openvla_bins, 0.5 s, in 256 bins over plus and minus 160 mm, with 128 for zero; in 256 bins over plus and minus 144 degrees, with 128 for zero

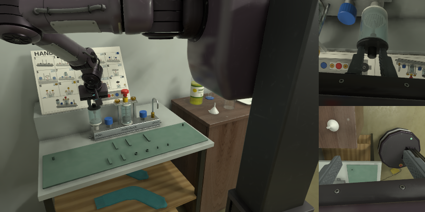R 426 -228 991, -1 93 38, 54 32 -77, 110. L -294 -8 955, -23 54 81, -93 14 -35, 25. Camera 531, 1 -92 -39

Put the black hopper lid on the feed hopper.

128 128 128 128 128 128 255 136 102 87 112 131 122 152
